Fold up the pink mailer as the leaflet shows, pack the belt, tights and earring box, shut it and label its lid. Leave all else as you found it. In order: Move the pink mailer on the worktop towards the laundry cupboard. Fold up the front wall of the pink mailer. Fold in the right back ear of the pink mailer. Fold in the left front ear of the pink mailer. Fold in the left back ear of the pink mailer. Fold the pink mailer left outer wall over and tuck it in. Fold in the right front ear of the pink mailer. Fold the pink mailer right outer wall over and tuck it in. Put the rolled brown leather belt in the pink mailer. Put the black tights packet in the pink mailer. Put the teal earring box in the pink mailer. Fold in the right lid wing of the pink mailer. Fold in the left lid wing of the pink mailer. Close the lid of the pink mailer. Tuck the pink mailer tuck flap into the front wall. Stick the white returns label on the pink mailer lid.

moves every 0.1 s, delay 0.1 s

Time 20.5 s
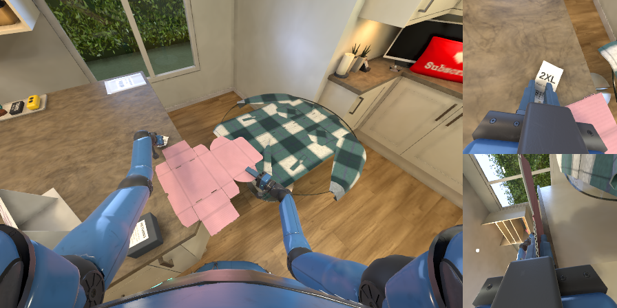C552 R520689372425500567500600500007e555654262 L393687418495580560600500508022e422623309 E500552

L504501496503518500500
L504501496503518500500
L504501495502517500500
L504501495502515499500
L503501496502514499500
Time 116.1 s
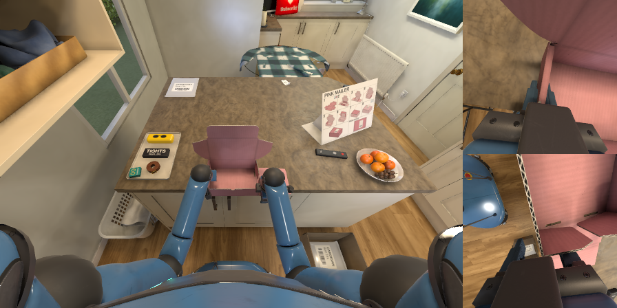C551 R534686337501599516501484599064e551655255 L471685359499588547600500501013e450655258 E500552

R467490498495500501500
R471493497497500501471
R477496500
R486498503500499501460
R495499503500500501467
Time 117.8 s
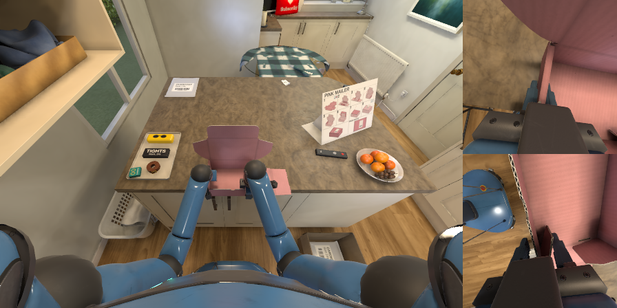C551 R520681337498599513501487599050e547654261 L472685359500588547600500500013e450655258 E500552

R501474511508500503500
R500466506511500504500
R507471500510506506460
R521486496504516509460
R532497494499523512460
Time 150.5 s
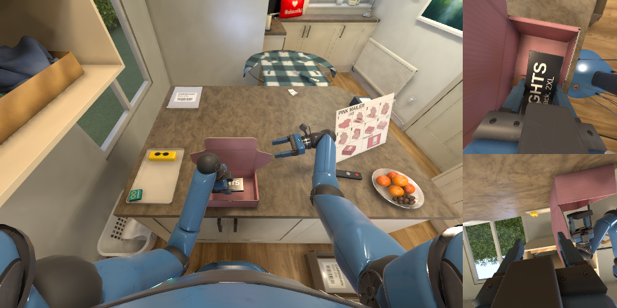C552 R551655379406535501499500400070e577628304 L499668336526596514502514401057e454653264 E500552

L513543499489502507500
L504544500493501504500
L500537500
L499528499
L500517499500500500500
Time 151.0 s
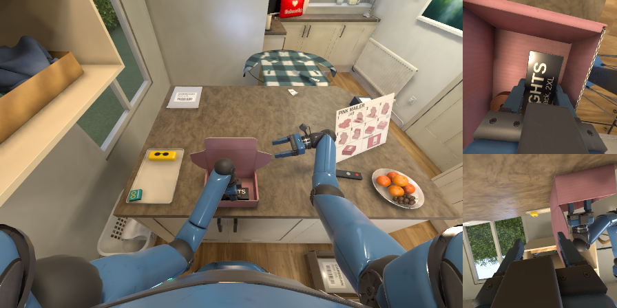C552 R551655378406535501499500400070e577628304 L504691336518598500500500400057e458652267 E500552

L500508499500500501510
L500503500500500500508
L500501500500500500500
hold
hold
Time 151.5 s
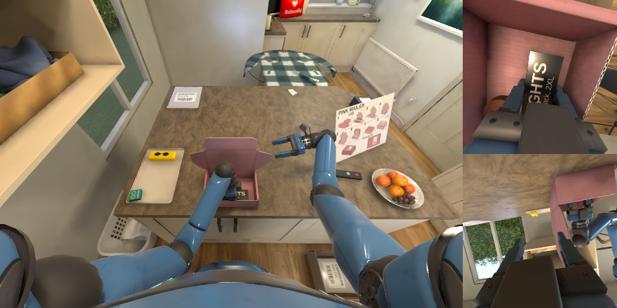C552 R551655379406535501499500400070e577628304 L504693336517599500499500400065e457652266 E500552

hold
hold
hold
L500487500
L500474500
L500469500
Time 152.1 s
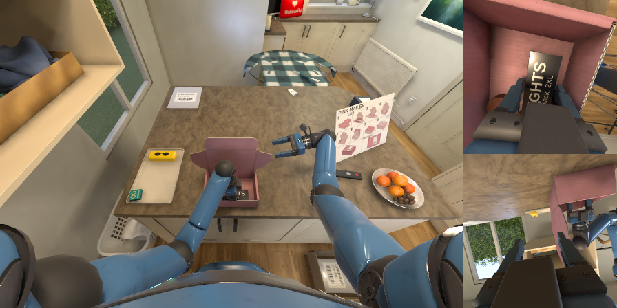C552 R551655379406535501499500400070e577628304 L504688336517598500500500400065e458652267 E500552

L500469499501500499500
L500468500505499497500
L498469500508499494500
L490473499509499494500
L481478499508498495500
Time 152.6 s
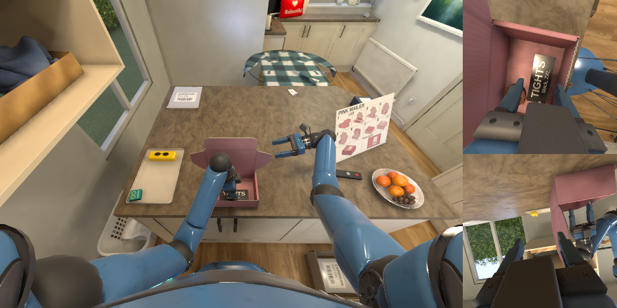C552 R551655379406534501499500400070e577628304 L502671336524596511501511401065e456652266 E500552

L474488500504495497500
L470497501501490498500
L468502501498481498500
L467503500496473498500
L467502500496470498500
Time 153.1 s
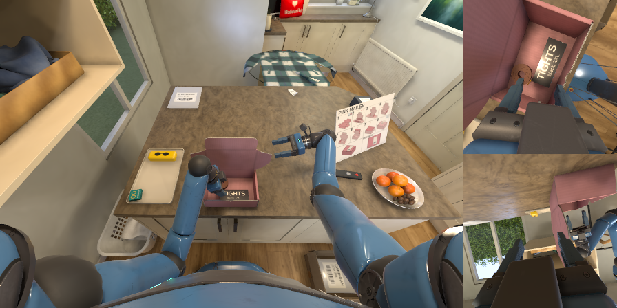C552 R551655379406535501499500400070e577628304 L486669336525595519530511405065e451654260 E500552

L468502500496469499500
L468503500496468499500
L468503500496469498500
L468502500497469498500
L467502500497468499500
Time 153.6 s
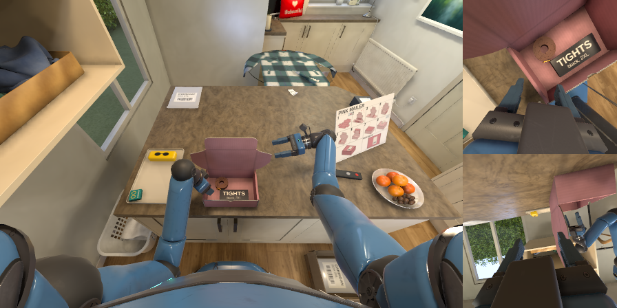C552 R551655379406535501499500400070e577628304 L468670336515596524578503438065e447655255 E500552

L467502500497468499500
L468502500498469499500
L468503500499468500500
L468503500499468500500
L468502500499468500500
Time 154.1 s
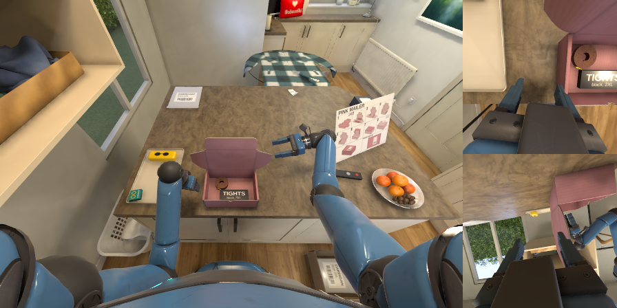C552 R551655379406535501499500400070e577628304 L450672336502597526600500494065e446656253 E500552

L468502501499468500500
L467502501500468500500
L467502500500468500500
L468502500501468500500
L468502500501468500500
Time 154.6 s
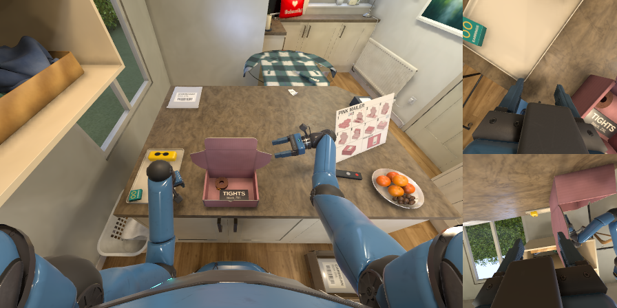C552 R551655379406535501499500400070e577628304 L432673337487597522585499553065e445655254 E500552

L468502500501468501500
L468502500502468501500
L467502500502468501500
L467502501503469501500
L468502501503469501500
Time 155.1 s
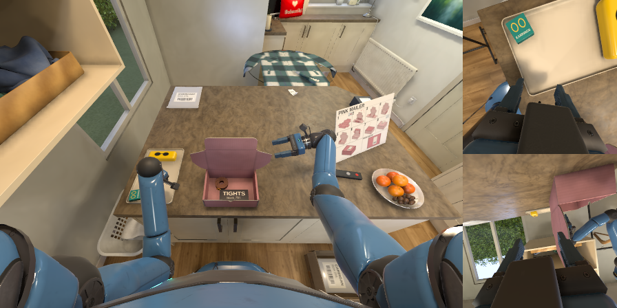C552 R551655379406535501499500400070e577628304 L414674337475596514539497592065e442655259 E500552

L468502500502468501500
L468502500503468502500
L468502500503471502500
L468502500501480500500
L468502500498489499500
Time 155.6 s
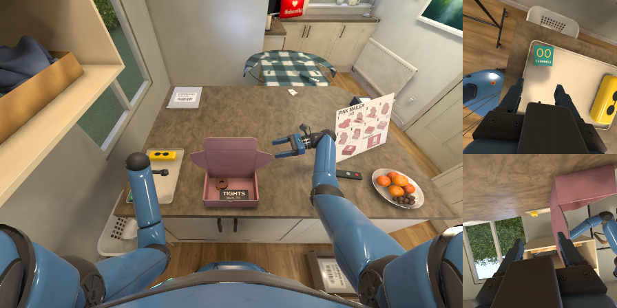C552 R551655379406535501499500400070e577628304 L396676337470595502486493599065e437653267 E500552

L468502500497494499500
L470501500497498498500
L481501500498500499500
L494500500499500500500
hold
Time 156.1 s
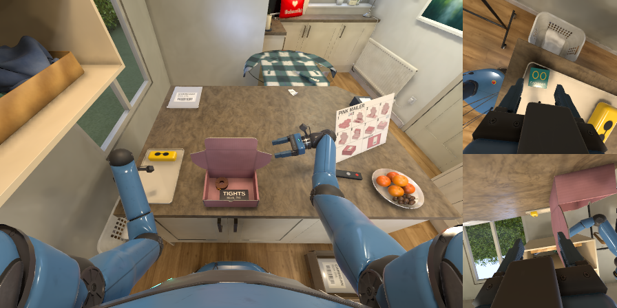C552 R551655379406535501499500400070e577628304 L384677337472596496481498598065e432650272 E500552

hold
hold
hold
L501516502499500499500
L502530504498500499500
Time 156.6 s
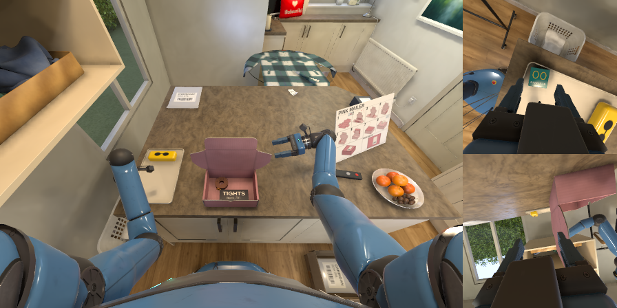C552 R551655379406535501499500400070e577628304 L385679338472596496481499598065e432650272 E500552

L502528503
L501519501
L500514500
L500511500
L500509499
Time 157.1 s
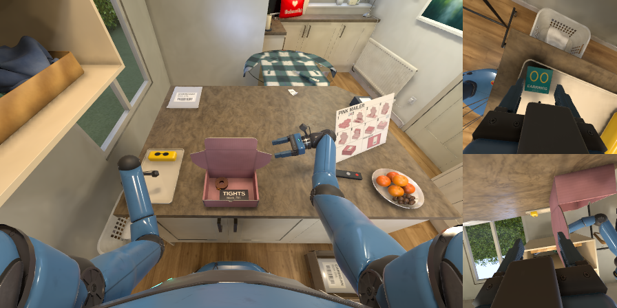C552 R551655379406535501499500400070e577628304 L385690339473596494480500598065e433651271 E500552

L500507500
L500504500
hold
hold
L500500500500500499478
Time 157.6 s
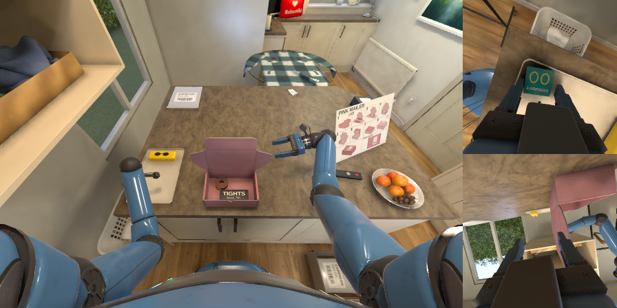C552 R551655379406535501499500400070e577628304 L385692339473596495481500598065e433651270 E500552

hold
hold
hold
hold
hold
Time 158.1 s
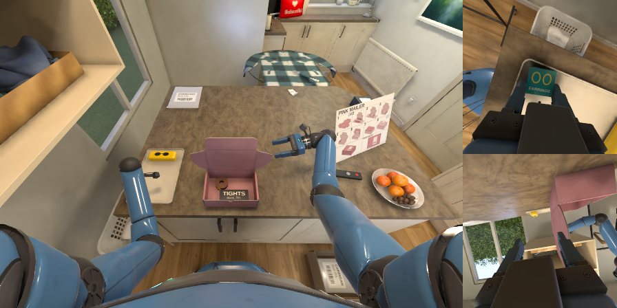C552 R551655379406535501499500400070e577628304 L385693339473596495481500598051e433651270 E500552

L500494499
L500486499
L500474500500500500490
L500463500
L500466500
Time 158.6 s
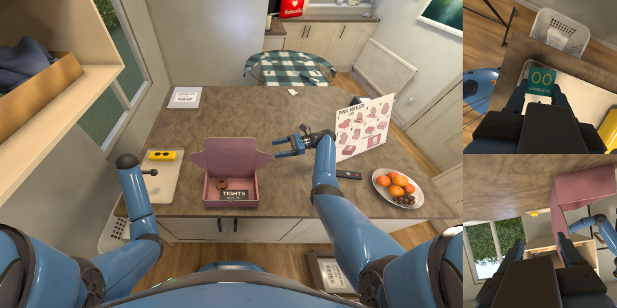C552 R551655379406535501499500400070e577628304 L385684339473596495481500598051e433651271 E500552

L500483500
hold
hold
hold
hold
L512485501503512503500
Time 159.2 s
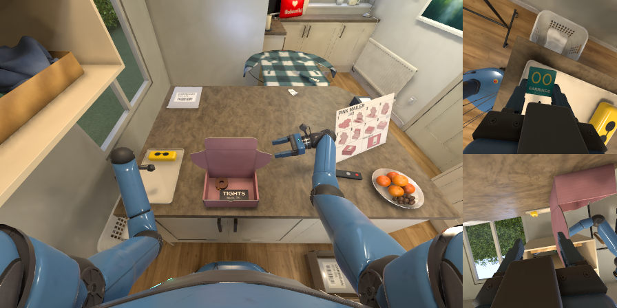C552 R551655379406535501499500400070e577628304 L385678339473596495481500598050e432650274 E500552

L526473502506524506500
L540479502505528505500
L549491503501527502500
L553497505499527500500
L553499505499527500500
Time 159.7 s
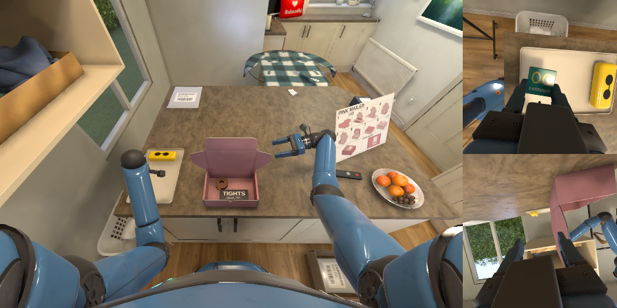C551 R551655379406534501499500400070e577628304 L401669340469594512519494598050e439653266 E500552

L553500505499527500500
L553499505498527499500
L553498505498526499500
L554499504499526500500
L554499505499527500500
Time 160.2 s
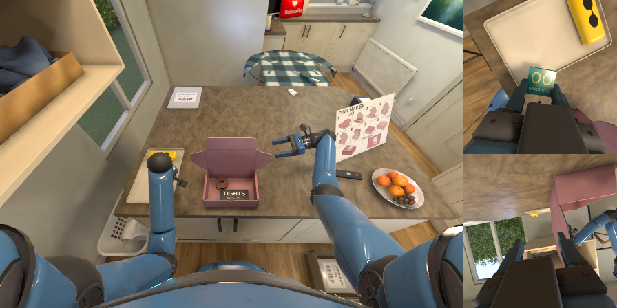C552 R551655379406535501499500400070e577628304 L430669343477595523564497577050e445654261 E500552

L554498505498527500500
L554498505498527500500
L554499505498527499500
L554499505498527499500
L554498505498526500500
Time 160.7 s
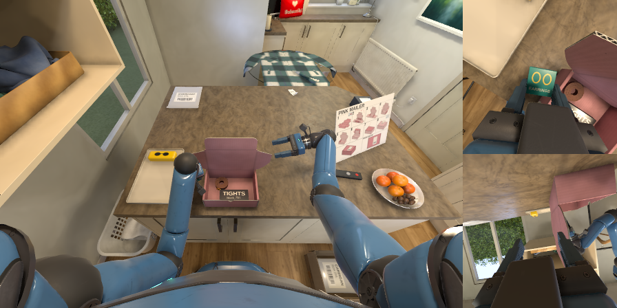C552 R551655379406535501499500400070e577628304 L462668345492595529595499531050e451654263 E500552

L554498505498523500500
L554498505498518500500
L553498505499510500500
L553499505
L553500505
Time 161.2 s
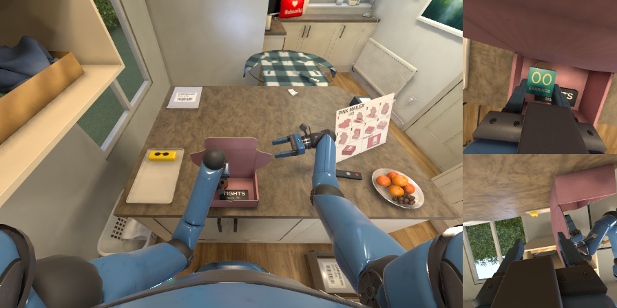C552 R551655379406535501499500400070e577628304 L491667348499596528600501500050e461650271 E500552

L550504504
L536521503
L520538502
L508545501
L501543500
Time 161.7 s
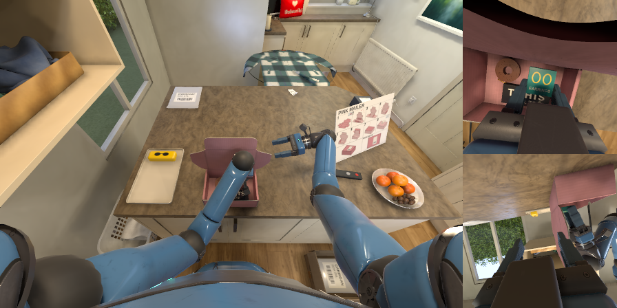C552 R551655379406535501499500400070e577628304 L511678350499596528600501500050e466649272 E500552

L498534499
L498525499
L500514500
L500506500500500500510
L500502500500500500509
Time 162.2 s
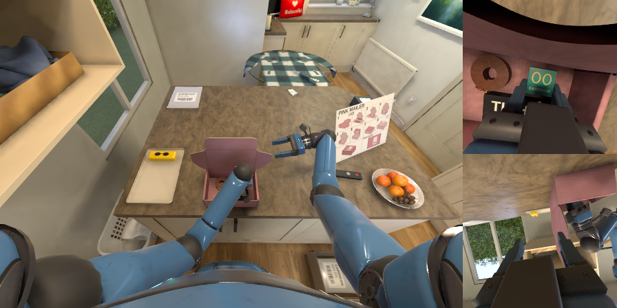C552 R551655379406535501499500400070e577628304 L511692350500596528600500500050e465650270 E500552

hold
hold
hold
hold
hold
hold
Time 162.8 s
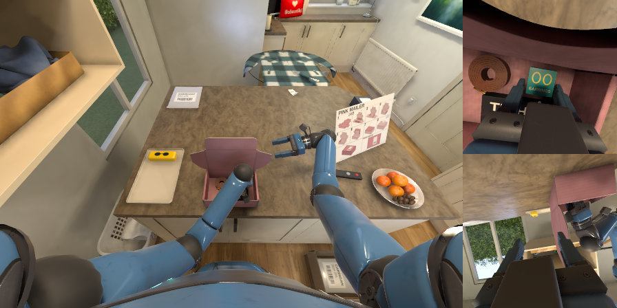C552 R551655379406535501499500400070e577628304 L511693350500596528600500500059e465650270 E500552

hold
hold
L499499499
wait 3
L500487500
L500474500
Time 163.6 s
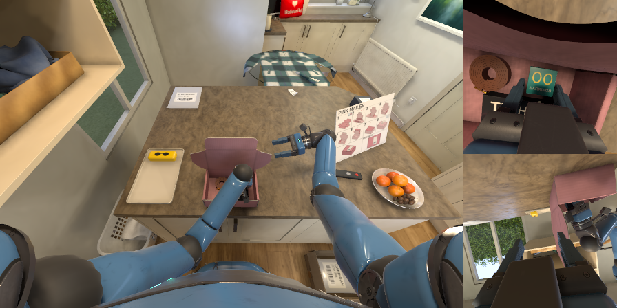C552 R551655379406535501499500400070e577628304 L511691350500596528600500500059e465650270 E500552

L500469500
L499469499
L494464499
L486461499502500500473
L470473498504500500500
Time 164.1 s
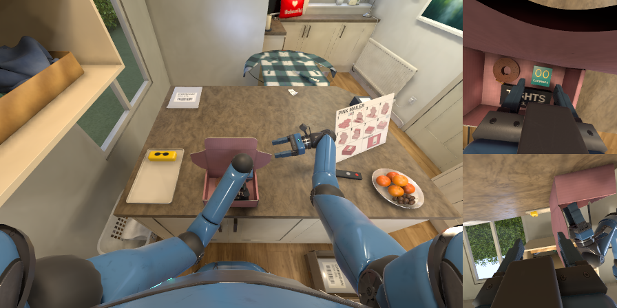C552 R551655379406534501499500400070e577628304 L508672349500596529600500500059e466649273 E500552

L454490497506500500500
L447499496507500500500
L447500496507500501500
L448500496507500501500
L451504496506500501500
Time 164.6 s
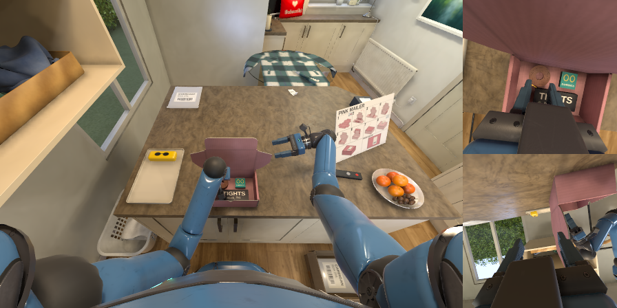C552 R551655379406535501499500400070e577628304 L484669348501592539600500499032e455653263 E500552

L463519497504500500500
R499501500 L477534498502500500490
R489504500 L488541499503499501500
R478508500 L497539500504499501500
R473509500 L500533500
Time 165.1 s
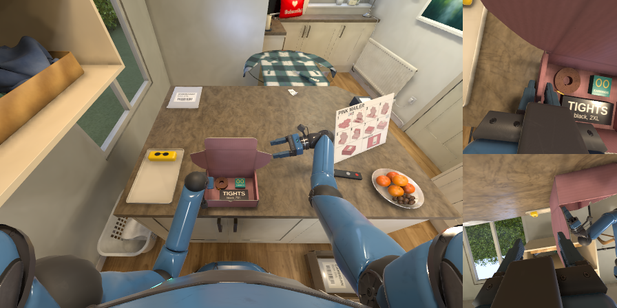C552 R546657379406535501499500400070e574630303 L469686347500589546600500500022e446656246 E500552

R475508501 L500526499
R485505500 L500515499
R495502500 L500507499500501500497
L500507499
L500507500501500500500
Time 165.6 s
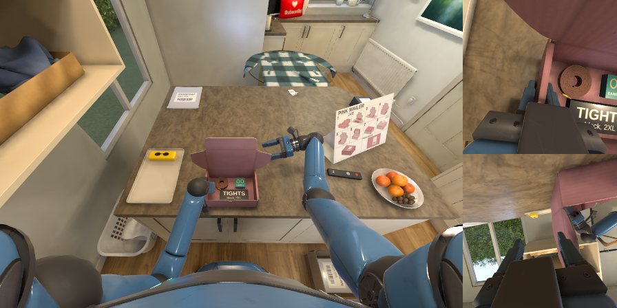C551 R539659379406535501499500400070e571632303 L469691347500589546600500499022e446656246 E500552

L500506500501500500478
hold
hold
hold
hold
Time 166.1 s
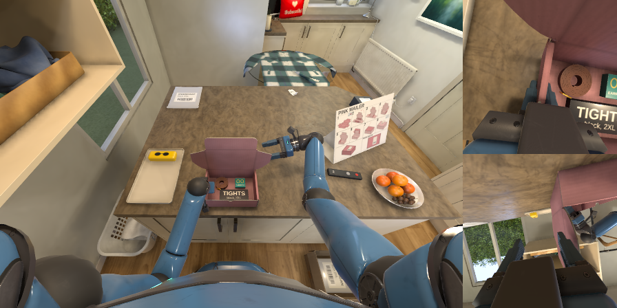C551 R539659379406535501499500400070e571632303 L469691347500589545600500499014e446656246 E500552

hold
L500506500502500500500
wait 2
R503501486
R505501472
R503500466500501501500
R498498467
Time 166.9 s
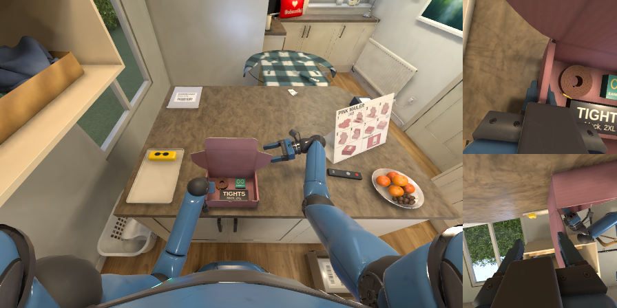C551 R540659371406535501499500400070e570640293 L469691347501589545600500499013e446656246 E500552

R489495471
R480491478
R473487488
R470484498
R470483505
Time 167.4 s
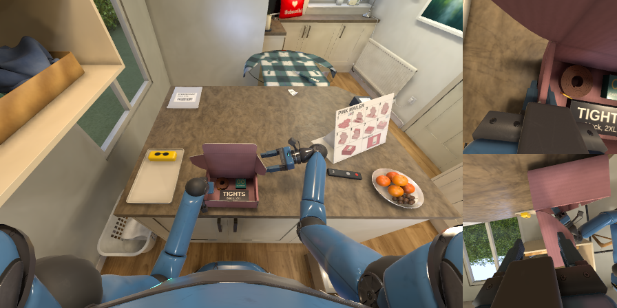C551 R532655360406535502498501400070e564646283 L469691347503589546600498497014e446656245 E500552

R470485509500499500480
R472490505500497500500
R475494500500496501500
R485497499500497501500
hold
